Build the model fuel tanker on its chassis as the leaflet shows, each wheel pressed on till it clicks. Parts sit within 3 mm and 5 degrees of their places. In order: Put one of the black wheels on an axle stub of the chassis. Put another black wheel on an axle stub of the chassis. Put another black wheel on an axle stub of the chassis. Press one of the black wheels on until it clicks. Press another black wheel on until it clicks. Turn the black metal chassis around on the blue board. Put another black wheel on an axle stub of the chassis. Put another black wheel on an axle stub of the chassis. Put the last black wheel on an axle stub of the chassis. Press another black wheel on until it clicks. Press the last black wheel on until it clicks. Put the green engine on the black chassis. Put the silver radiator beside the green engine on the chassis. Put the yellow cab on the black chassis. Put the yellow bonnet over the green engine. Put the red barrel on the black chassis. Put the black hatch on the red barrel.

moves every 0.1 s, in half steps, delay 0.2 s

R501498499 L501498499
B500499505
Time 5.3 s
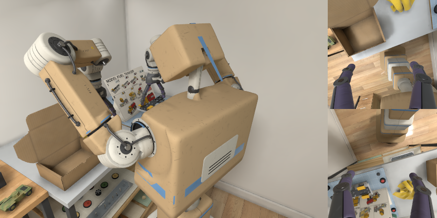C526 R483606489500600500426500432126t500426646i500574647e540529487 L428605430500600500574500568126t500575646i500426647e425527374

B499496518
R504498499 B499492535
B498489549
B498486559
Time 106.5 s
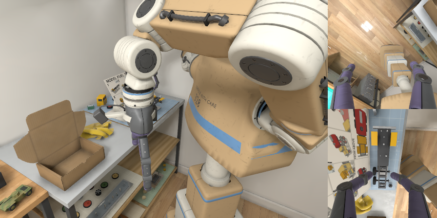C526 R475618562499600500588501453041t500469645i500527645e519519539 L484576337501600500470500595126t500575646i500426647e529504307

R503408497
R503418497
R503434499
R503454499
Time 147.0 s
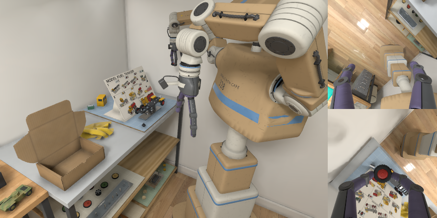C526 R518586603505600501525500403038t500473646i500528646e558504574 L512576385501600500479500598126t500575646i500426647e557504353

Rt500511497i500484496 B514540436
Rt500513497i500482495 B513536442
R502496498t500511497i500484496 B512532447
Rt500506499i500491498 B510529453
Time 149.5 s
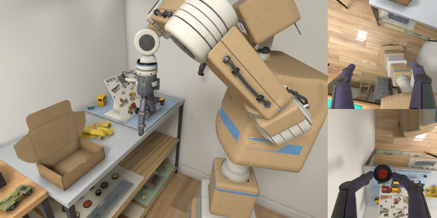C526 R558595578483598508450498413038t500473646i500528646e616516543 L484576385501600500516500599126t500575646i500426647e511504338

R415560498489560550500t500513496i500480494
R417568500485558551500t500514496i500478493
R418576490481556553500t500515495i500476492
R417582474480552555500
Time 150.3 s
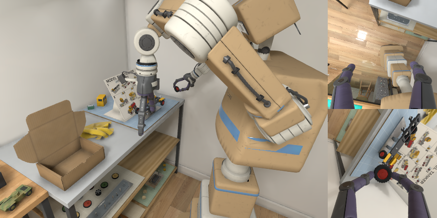C526 R520624571433570527426435483037t500474645i500528646e614544554 L484576385501600500516500599126t500575646i500426647e511504338

R462534417469530553500
R462524408464528558500e386638480
R465520414464526558500e417654456
R467520424464522556500e463652437
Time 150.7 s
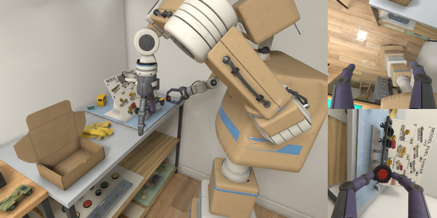C526 R507635554418547532458412519037t500474645i500528646e592562558 L484576385500600500516500599126t500575646i500426647e511504338

R462522433464516556500e497640424
R453532444462512558500e507632406
R446540449460508560500e502624387
R445546455462504556500e491610372
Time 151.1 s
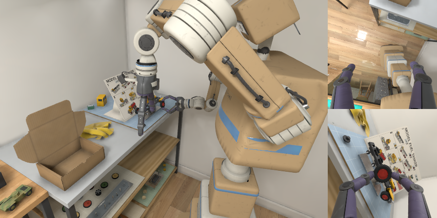C526 R497639537409520536501414550037t500474645i500528646e582593546 L484576385501600500516500599126t500575646i500426647e511504338

R452544464466502547500e483586369
R465536471473500538500e474562378
R481528479483498523500e475538409
R494516489493498509500
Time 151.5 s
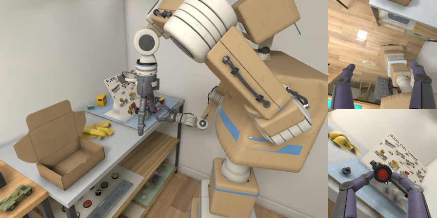C526 R484647528408492538535440572037t500474645i500528646e580616521 L484576385501600500516500599126t500575646i500426647e511504338

Rt500511497i500483495
Rt500506499i500490498
R502498500500500498500i500491498
R502498500
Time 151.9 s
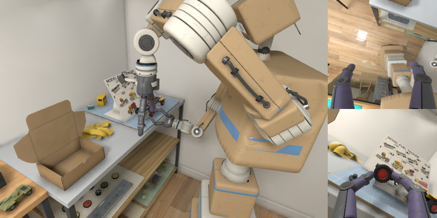C526 R481651525409484538540450577037t500474645i500528646e577621508 L484576384501600500516500599126t500575646i500426647e511504338

hold
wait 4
R502496500
hold
R502498500
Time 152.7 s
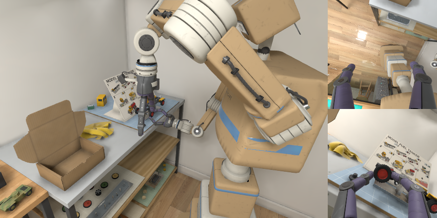C526 R481651526409485538540450577038t500473646i500528646e577621509 L484576385501600500516500599126t500575646i500426647e511504338

hold
hold
R497500505
R493504509
R490508514e492504485
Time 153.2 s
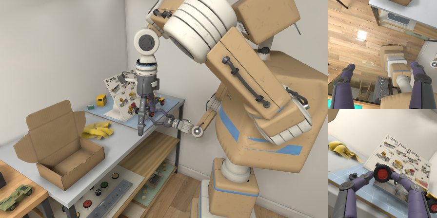C526 R481651526409485538540450577038t500473646i500528646e577621509 L484576385501600500516500599126t500575646i500426647e511504338

R488510518498500498500e490502485
R490508516e486500490
R494504511t500508498i500489498
R499504504t500507498i500491498
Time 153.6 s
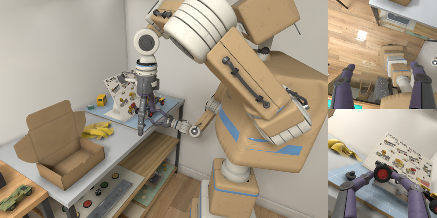C526 R479654529409486538540450577038t500473646i500528646e575621506 L484576385501600500516500599126t500575646i500426647e511504338

hold
R502496500
hold
hold
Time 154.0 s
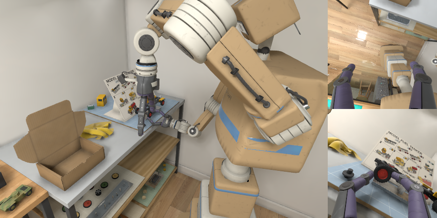C526 R477655531408486538540450577038t500473646i500528646e573621505 L484576385501600500516500599126t500575646i500426647e511504338

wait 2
R500496500
R498496500500500498500
R496496501
R496496501
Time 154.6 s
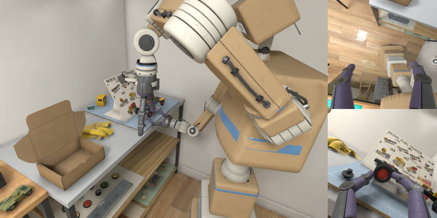C526 R477655531408486538539450577038t500473646i500528646e573621505 L484576385501600500516500599126t500575646i500426647e511504338

R494496503
R492496503
R492496503
R494496503
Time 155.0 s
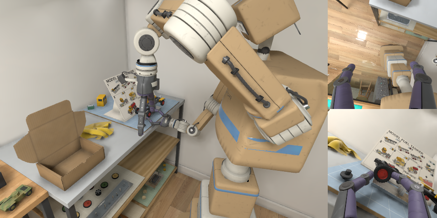C526 R476655531408487538539450577038t500473646i500528646e573621506 L484576385501600500516500599126t500575646i500426647e511504338

R496496501
R500496500
hold
hold
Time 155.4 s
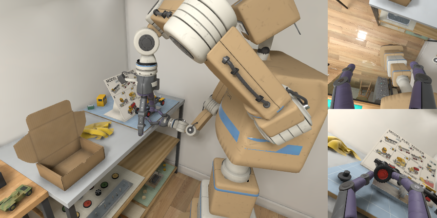C526 R474655532408487538539450577038t500473646i500528646e571621505 L484576385501600500516500599126t500575646i500426647e511504338

hold
Rt500503499i500495499
Rt500499500i500499500
Rt500498500i500502500
Rt500496500i500504500
hold
Rt500497500
hold
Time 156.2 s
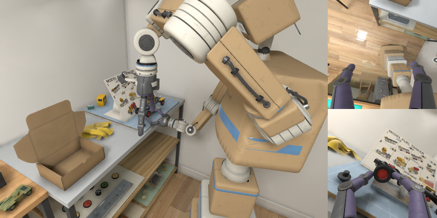C526 R474655532408487538539450577045t500470646i500531646e571621505 L484576385501600500516500599126t500575646i500426647e511504338

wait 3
R504496497
R506496497
R515498494
R530500485
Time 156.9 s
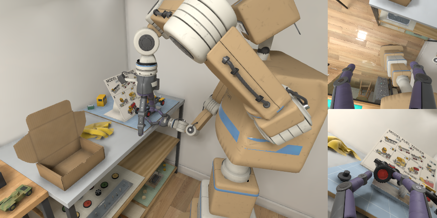C526 R474655532408487538539450577048t500468646i500532646e571621505 L484576385501600500516500599126t500575646i500426647e511504338

R538500482
R538500482
R527498490
hold
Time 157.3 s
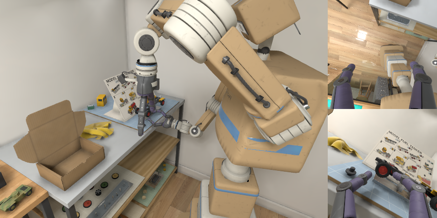C526 R481655529408487538539450577048t500468646i500532646e576621506 L484576385501600500516500599126t500575646i500426647e511504338

R504496497
hold
hold
R502478500t500495500i500504500
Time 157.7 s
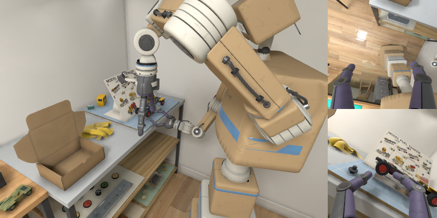C526 R483655528408487538539450577048t500468646i500532646e579622507 L484576385501600500516500599126t500575646i500426647e511504338

R502456500
R502432500e532482554
R502412498t500499500e531476560
R502398498
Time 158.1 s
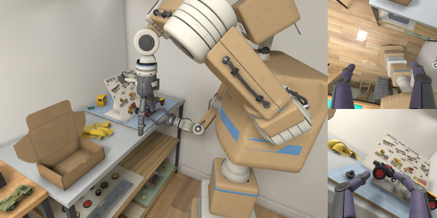C526 R483650528408488538539450577055t500463646i500535646e581620511 L484576385501600500516500599126t500575646i500426647e511504338

R502392498
R502390498
R502388498
R501394496
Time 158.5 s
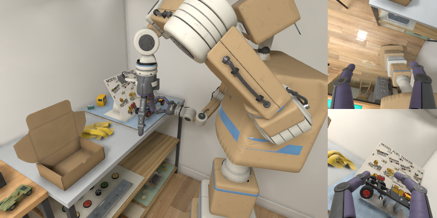C526 R483628528408488538539450577056t500463646i500536646e587614525 L484576385501600500516500599126t500575646i500426647e511504338

R502404498e503484522
R502424498e500488514
R504444497
R502468498
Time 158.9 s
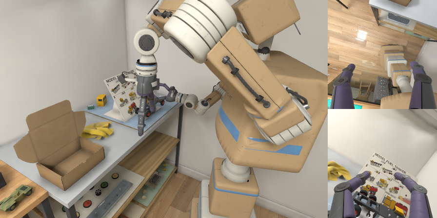C526 R483607528408488538539450577056t500463646i500536646e589608533 L484576385501600500516500599126t500575646i500426647e511504338

R502488498
hold
hold
B500498502
B499493508
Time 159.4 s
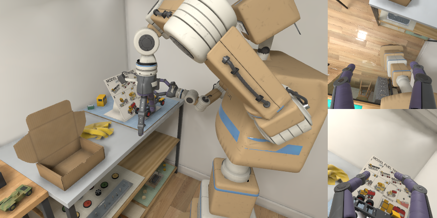C526 R483602528408487538539450577056t500463646i500536646e589607534 L484576385501600500516500599126t500575646i500426647e511504338

B497486516
B496478524
B495470532
B494463540
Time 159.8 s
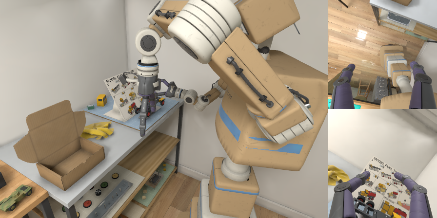C526 R481602528407487536537450578056t500463646i500536646e587607537 L486576384501600500514500599126t500575646i500426647e514504339

B493457547
B492452552
B492448557
B492444561
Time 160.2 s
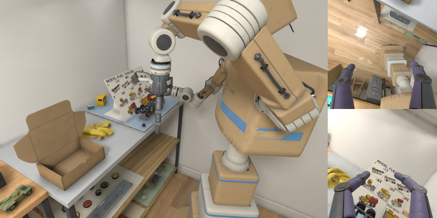C526 R473602531404487524527450582056t500463646i500536646e577607553 L495576389501600500502500600126t500575646i500426647e528504347

B492442562
B491441564
B491440565
B492441564
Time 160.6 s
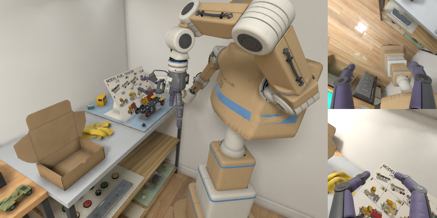C526 R461602533401487507512450586056t500463646i500536646e559607573 L508576397500600500484500599126t500575646i500426647e548504362

B492443561
B492447558
B492450555
B493455548
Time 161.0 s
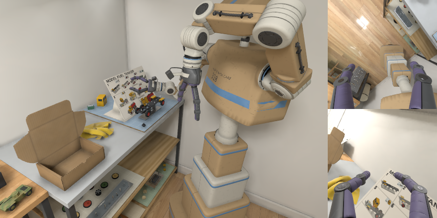C526 R447602533402487487495450587056t500463646i500536646e536607590 L520576409500600500465500594126t500575646i500426647e566504381

B494461542
B495468535
B496476526
B497483519
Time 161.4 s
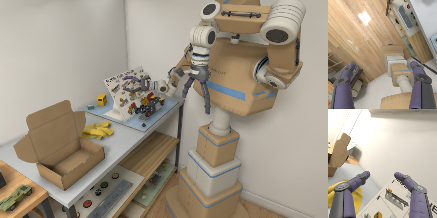C526 R437602531405487473482450585056t500463646i500536646e516607601 L527576419500600500451500587126t500575646i500426647e578504399

B498491510
hold
hold
hold
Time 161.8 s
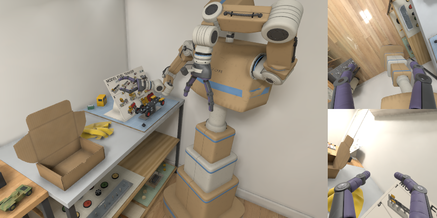C526 R433602529407487467477450584056t500463646i500536646e508607604 L530576423501600500446500584126t500575646i500426647e581504406

hold
hold
hold
hold
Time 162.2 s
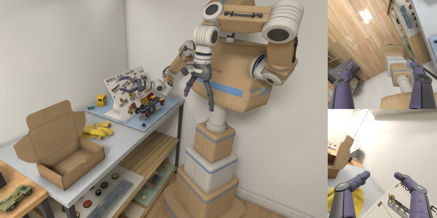C526 R433602529407487467477450584056t500463646i500536646e508607604 L530576423501600500446500584126t500575646i500426647e581504406

hold
R503502499e511512498 L503502499
R503514499e534538496 L503516499e497520501
R503530499e548562493 L504532501e497536501
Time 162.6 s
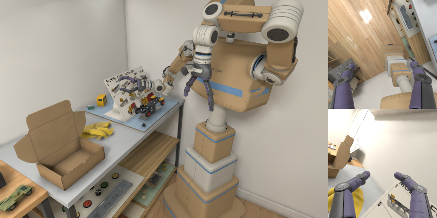C526 R433602529407487467477450584056t500463646i500536646e508607604 L530576423501600500446500584126t500575646i500426647e581504406

R504542501e551570488 L504542501e498544499
R504544501e552570487 L503544499e497546498
R503536499e547566483 L503540499e497542501
R503524499e542556480 L503526499e499532504
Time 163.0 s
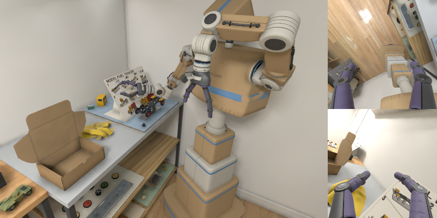C526 R433610529406487467477450584056t500463646i500536646e517618603 L530584423501600500446500584126t500575646i500426647e581510406

Re537536481
hold
hold
R502500501
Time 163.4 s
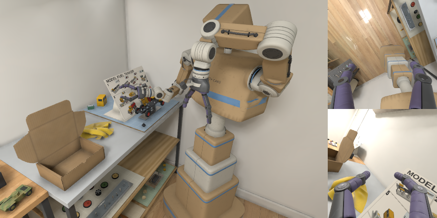C526 R433615529406487467477450584056t500463646i500536646e527630599 L530589423500600500446500584126t500575646i500426647e581517406

hold
hold
R504492498501498503500
R503484492506494506500
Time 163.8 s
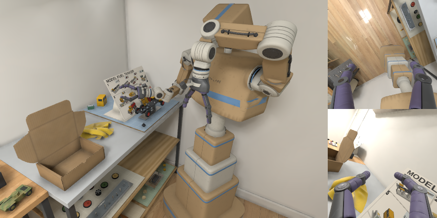C526 R433615529406487467477450584056t500463646i500536646e527630599 L530589423501600500446500584126t500575646i500426647e581517406

R499476483509490511500
R501466474515484517500
R503458466519480522500
R508452460524474528500
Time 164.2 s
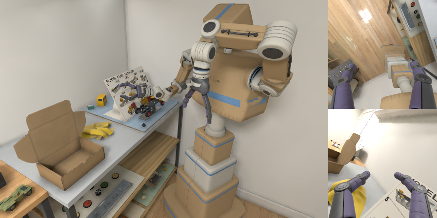C526 R433612527409484463476446581056t500463646i500536646e525629600 L530589423501600500446500584126t500575646i500426647e581517406

R513452456529470532500 L504498501
R518454455534466535500e432436544
R524462456539464535500e428424546
R528472461545462537500e433412547
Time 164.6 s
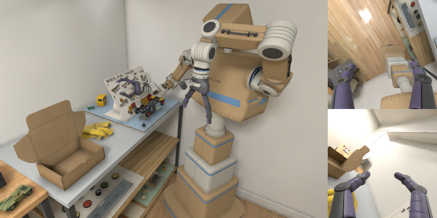C526 R435601516424475440476425561056t500463646i500536646e515622607 L530589423501600500446500584126t500575646i500426647e581517406

R530484469549462538500e440402544
R528494483553462535500e443386539
R526506501558464532500
R519516522562468529500
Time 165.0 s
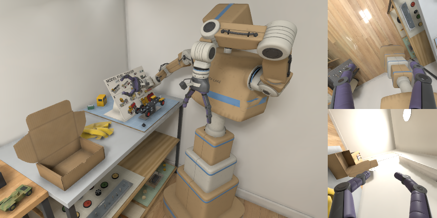C526 R441597508451483415488404526056t500463646i500536646e501604617 L530589423501600500446500584126t500575646i500426647e581517406

R510520543564472526500
R502520566565476522500
R496516586565482517500e511364512
R489508603565490514500e529376510
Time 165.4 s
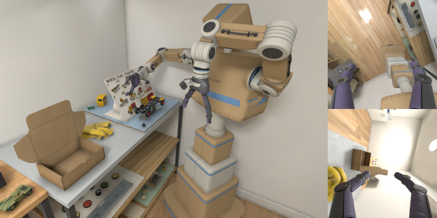C526 R444602514471518406508403479056t500463646i500536646e495575625 L530589423501600500446500584126t500575646i500426647e581517406

R487496616563498511500e541384503
R491484626560504507500e550392497
R493472630554508505500
R497464623548512503500
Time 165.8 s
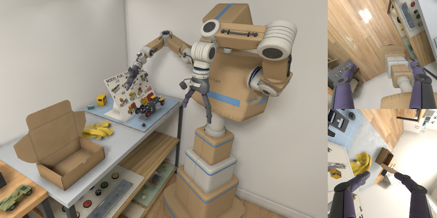C526 R441605538473557423519424438056t500463646i500536646e500546627 L530589423501600500446500584126t500575646i500426647e581517406

R503458618542514502500
R509456605536516500500e554438481
R513456593532516499500e548450482
R514458577524516499500
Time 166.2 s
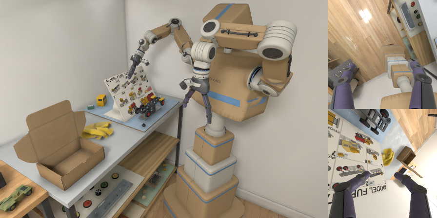C526 R440598565465578449513450414056t500463646i500536646e514526624 L530589423501600500446500584126t500575646i500426647e581517406

R515464560517514499500
R513474542513510499500
R509482526508506498500
R505490511
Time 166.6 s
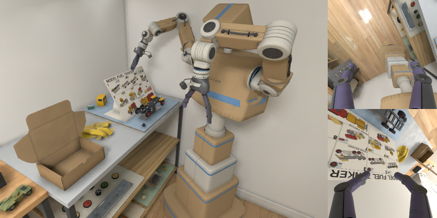C526 R443590581460585466503464407056t500463646i500536646e525517621 L530589423501600500446500584126t500575646i500426647e581517406

hold
hold
hold
hold
hold
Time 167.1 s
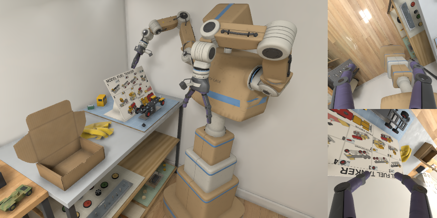C526 R443589584461587469501467406056t500463646i500536646e527515620 L530589423501600500446500584126t500575646i500426647e581517406

R504496498
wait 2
R500498514503498502500e496510509
R496498531505498503500e495520518
R491498549505496503500e494528523
R486498565508496503500e493522514
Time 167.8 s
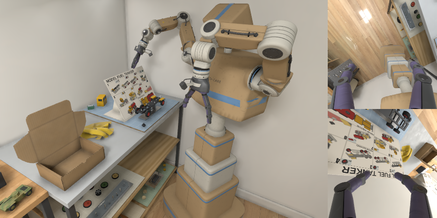C526 R443589586460587470502468405056t500463646i500536646e527516620 L530589423501600500446500584126t500575646i500426647e581517406

R482500574509496504500e489510505
R479500578511494505500
R480500580511494505500
R481498583511494505500
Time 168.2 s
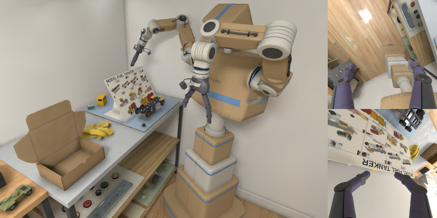C526 R440590599459587472505472404056t500463646i500536646e526520624 L530589423501600500446500584126t500575646i500426647e581517406

R481498583511496505500
R478500584511496505500
R480500580511494505500
R480500580511494505500
